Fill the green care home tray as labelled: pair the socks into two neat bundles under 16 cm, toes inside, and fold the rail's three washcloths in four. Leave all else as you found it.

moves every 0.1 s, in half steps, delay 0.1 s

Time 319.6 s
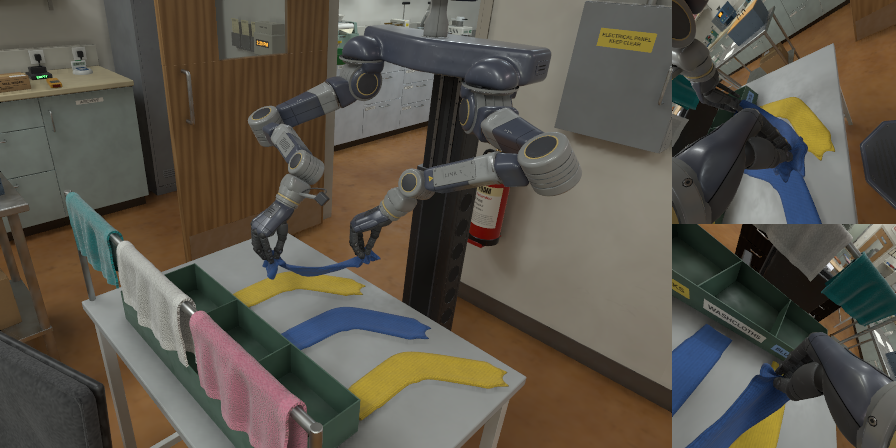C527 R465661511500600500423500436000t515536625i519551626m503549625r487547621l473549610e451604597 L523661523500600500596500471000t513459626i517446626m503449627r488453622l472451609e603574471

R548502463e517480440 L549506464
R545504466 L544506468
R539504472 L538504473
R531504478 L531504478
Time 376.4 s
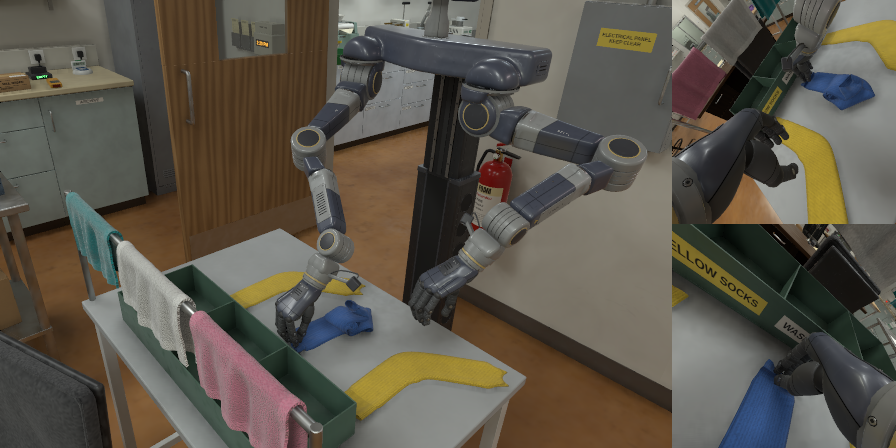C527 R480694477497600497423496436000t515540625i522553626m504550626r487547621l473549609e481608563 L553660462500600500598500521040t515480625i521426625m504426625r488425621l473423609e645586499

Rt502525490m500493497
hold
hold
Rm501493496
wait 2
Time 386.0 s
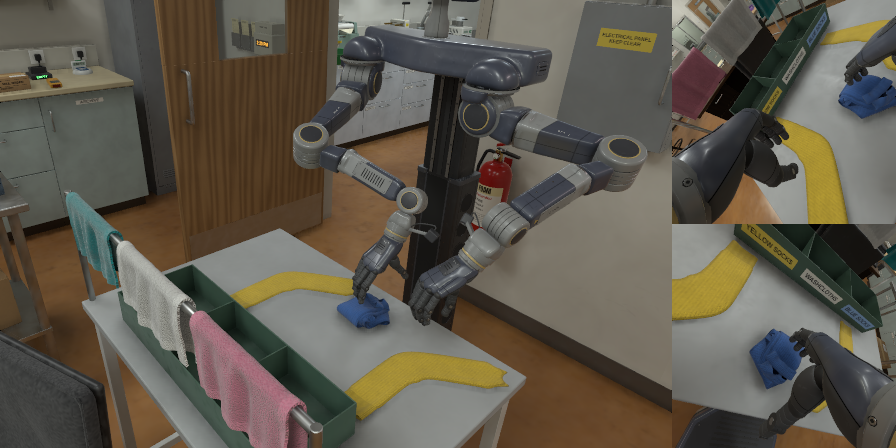C527 R532681512514599510418517445096t515472614i521625611m504619615r487615614l470607600e483604561 L553660462500600500598500521040t515480625i521426625m504426625r488425621l473423609e645586499

Rm500507495r500510493l501510490
Rt500499498r500504497l500505494
Rt500503503m500501500r500497503l501499501
R497498500499500502500t500504503i500498502m500498502l501498502
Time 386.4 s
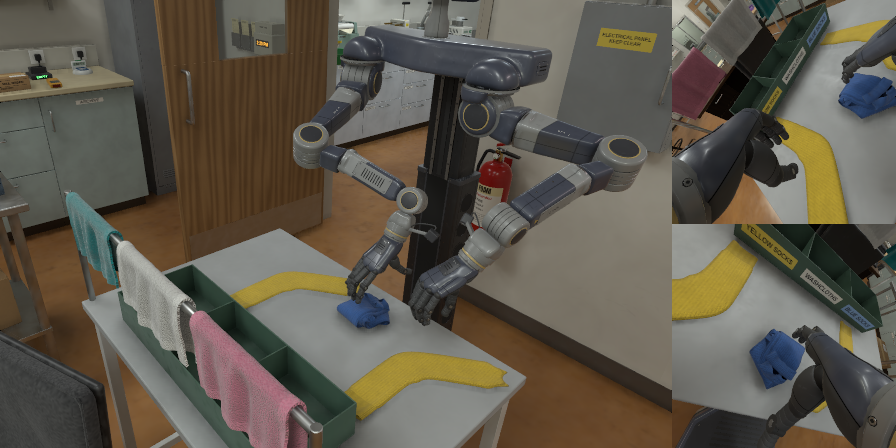C527 R532681512514599510418517445096t515464607i521629607m504630608r488630605l470624585e483604561 L553660462500600500598500521040t515480625i521426625m504426625r488425621l473423609e645586499

R494498498498498503500t500502502r500498502
R486500495495496506500t500502501i500498501m500499500r500499501
R483500492494496508500t500508505i499496502m500498501
R482498491492496507500t500501501i500499500m501500500
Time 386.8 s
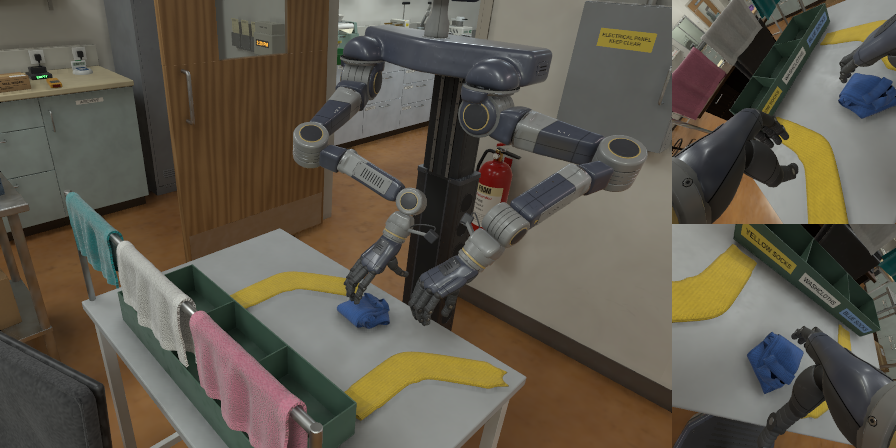C527 R530681511511599508419513443096t515468610i521627609m504628610r488626608l471621588e482604561 L553660462500600500598500521040t515480625i521426625m504426625r488425621l473423609e645586499

R482498494493496510500t500504502i500497502m500498501
R482498494492496511500t500508505i500494504m500497502
R486498495493496510500t500498499i500502499m500501500
R489500494494496508500t500502502i500501500m500499501
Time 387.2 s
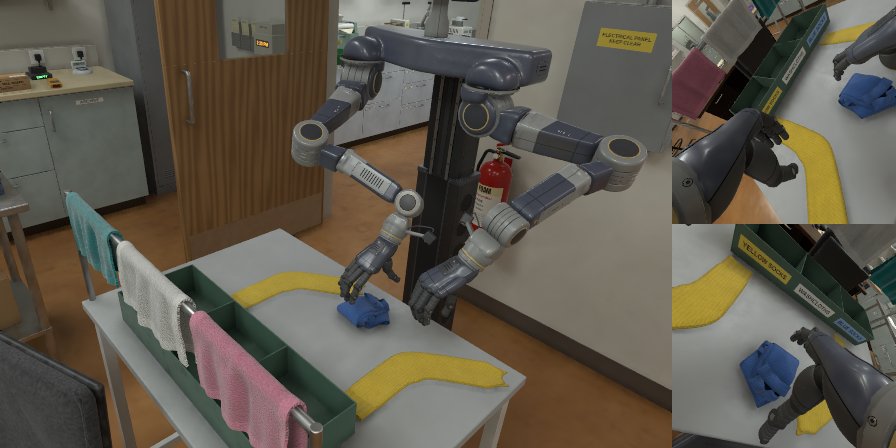C527 R526681508503600502420503440096t515475615i521622612m504626611r488626609l471621588e482602560 L553660462500600500598500521040t515480625i521426625m504426625r488425621l473423609e645586499

R491508496495496506500t500495497i500502499m500501500
R491524496t500502501i500497502m500499501
R491534498t500495497i500501500m500499501
R494536498i500501500m500499501
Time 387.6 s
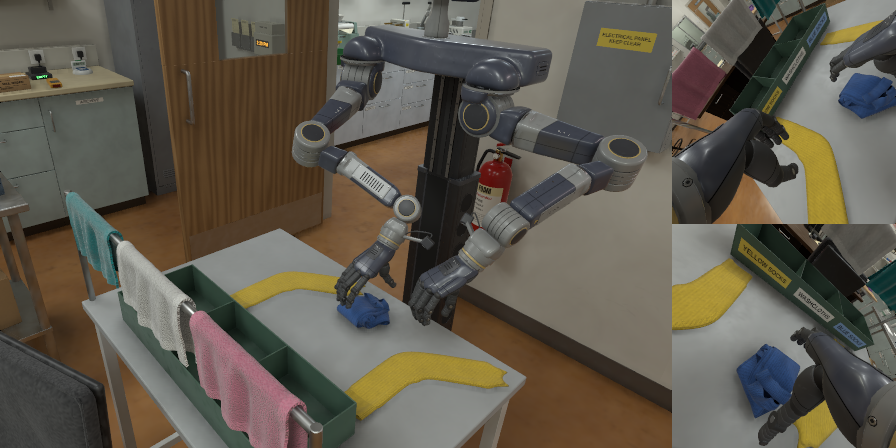C527 R524685507500600500421500439096t515472614i521623612m504626612r488626609l471621588e483603560 L553660462500600500598500521040t515480625i521426625m504426625r488425621l473423609e645586499

R497534500
R500532503
R500524503e512504497
R500514503e510494493
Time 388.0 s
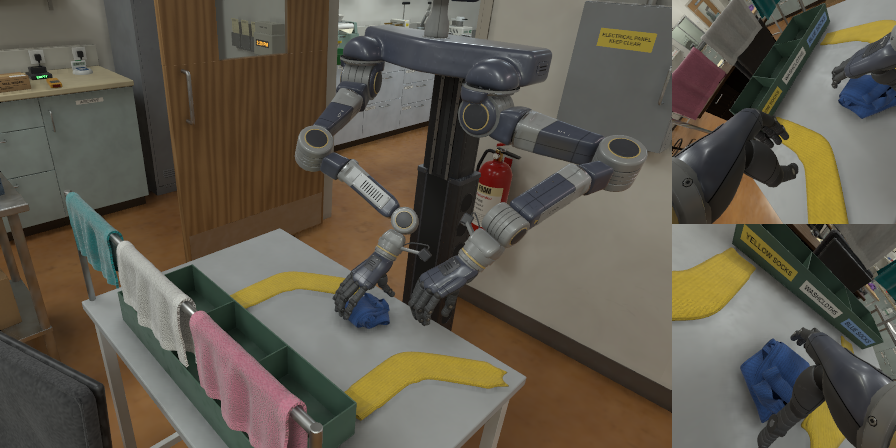C527 R523692507500600500421500439096t515468611i521625611m504625612r488626609l471621588e485606561 L553660462500600500598500521040t515480625i521426625m504426625r488425621l473423609e645586499

R500506503e509494492
R499502502e504496495
hold
hold
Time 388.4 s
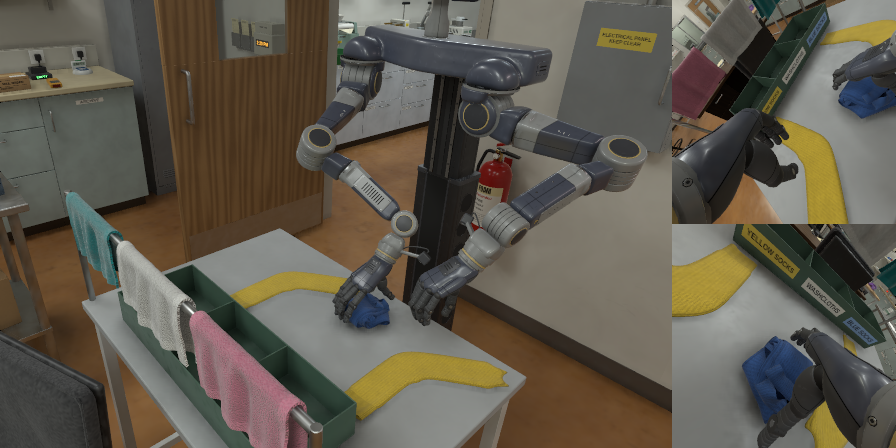C527 R523694507500600500421500439096t515468611i521625611m504625612r488626609l471621588e486605559 L553660462500600500598500521040t515480625i521426625m504426625r488425621l473423609e645586499

R500498503
R500500503t500505504i500495504m500495504r500495504l501498502
R500504503
R500508503t500502502i500499501m500501500l501496504
R500508503t500506502i500497501m500500499
R500506503t500501500i500499501m500499500
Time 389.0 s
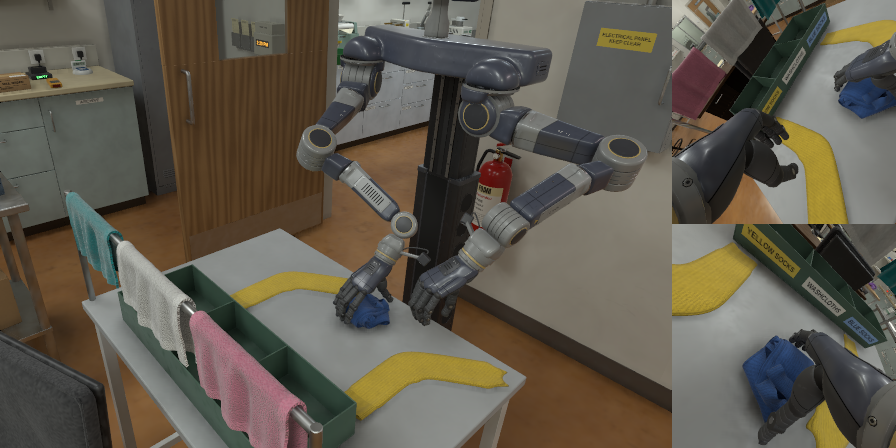C527 R523695507500600500421500439096t515472615i521621615m504622615r488621613l471619590e486606559 L553660462500600500598500521040t515480625i521426625m504426625r488425621l473423609e645586499

Rt500503501i500495503m500496502
R500500503t500508504i500493504m500495503
Rt500497498i500501499m500500501
Rt500497498
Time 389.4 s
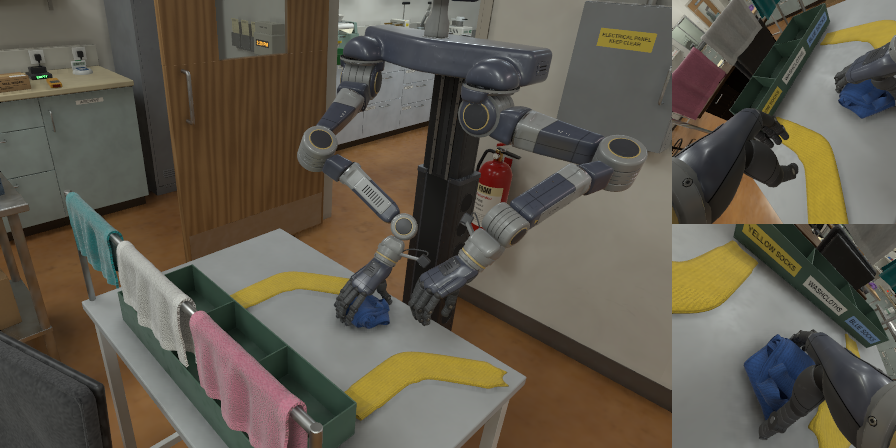C527 R523696507500600500421500439096t515477617i521616617m504619616r488621613l472617592e487606560 L553660462500600500598500521040t515480625i521426625m504426625r488425621l473423609e645586499

Rt500497499i500500501m500499502r500497502
Rt500508505i500490507m500490507r500489507l500492507
R500496503t500511507i500488508m500488508r500488508l500491508
R500494503t500510506i500486507m500487506r500488506l500490508
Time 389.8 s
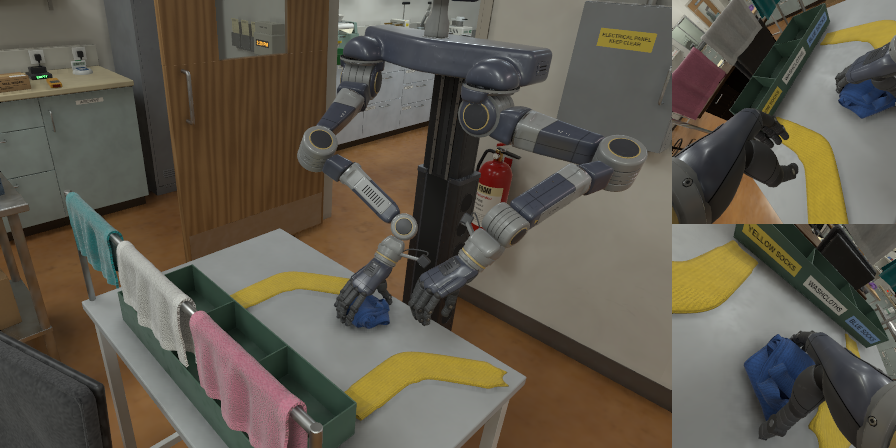C527 R523696507500600500421500439096t515477617i521616619m504617620r488617616l472615594e487606560 L553660462500600500598500521040t515480625i521426625m504426625r488425621l473423609e645586499

R500494503i500486504m500486503r500487503l501490506
R500496503t500510503i500488502m500486501r500488501l501488507
R500496503t500513502i500489500m500488500r500488500l500492504
R500494503i500490499m500488500r500489500
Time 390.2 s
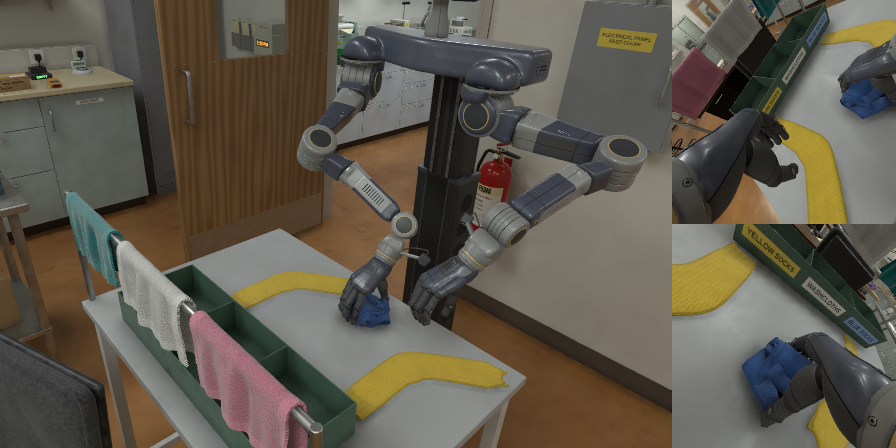C527 R523695507500600500421500439096t515488623i521597626m504601625r488600622l472601604e486606559 L553660462500600500598500521040t515480625i521426625m504426625r488425621l473423609e645586499

Ri500489500m500488500r500488500l500493503
R499496502t500510500i500495500m500489500r500490500l500492502
Rt500512500i500494500m500495500r500495500
R500498503t500509500i501500500m500500501r500496500l500494500
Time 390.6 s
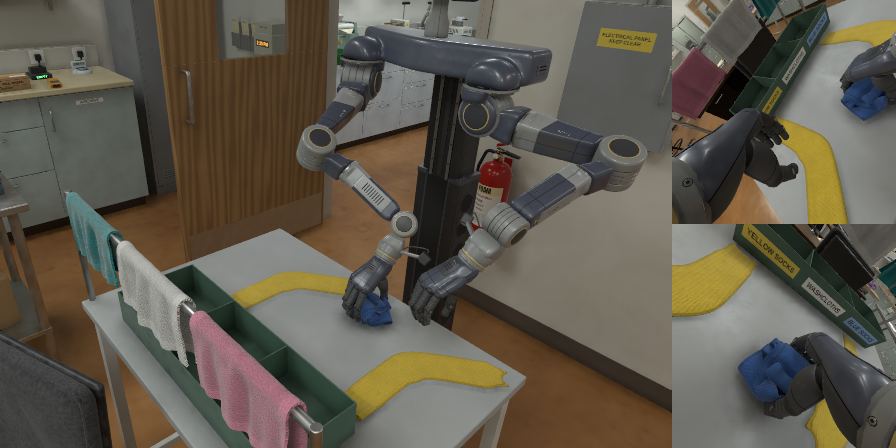C527 R523694507500600500421500439071t515500624i521586625m504586625r488585622l472590609e486605559 L553660462500600500598500521040t515480625i521426625m504426625r488425621l473423609e645586499

Rt501503500i500496500m500498500r500494500l500492500
Rt501507500i500493499m500494499r500493500l500492500
Rt501510500i500490499m500493499r500494500
Rt500511500i500492500m500494500r500495500l500496500
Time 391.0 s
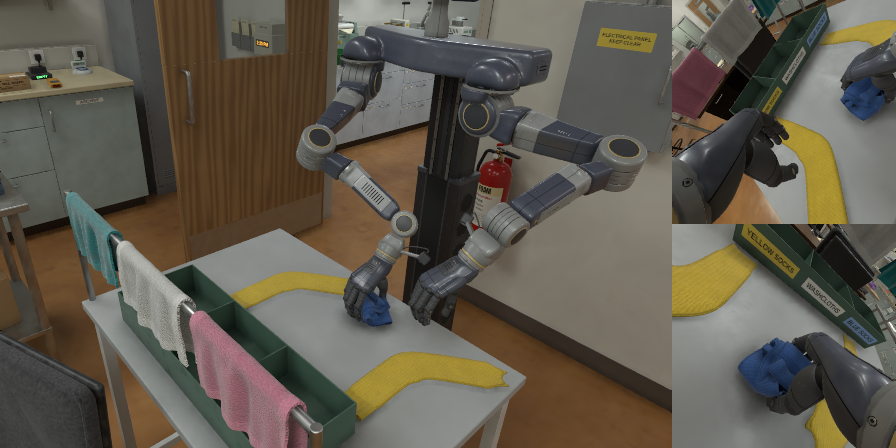C527 R523694507500600500421500439058t515509624i521581625m504582625r488579622l473580609e486605559 L553660462500600500598500521040t515480625i521426625m504426625r488425621l473423609e645586499

Rt500507499i500494500m500495500r500494500l500495500
Rt500503499i500495500m500495500r500493500l500494500
Rt500501500m500495500r500494500l500494500
Ri500497500r500495500l500495500
